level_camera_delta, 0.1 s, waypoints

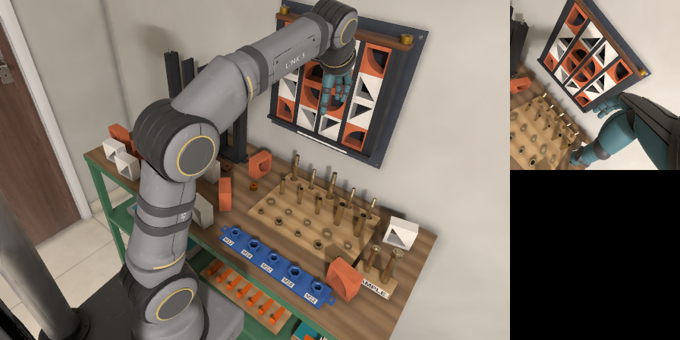R 182 334 653, 1 100 1, 58 -1 81, 68, tips 13 -1 105, 18 81 106, 3 79 105. Base. Camera 1599, 3 63 78, 100 -4 0

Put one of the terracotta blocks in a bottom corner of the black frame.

R520570490501506498489t500511501i500492501m500497500
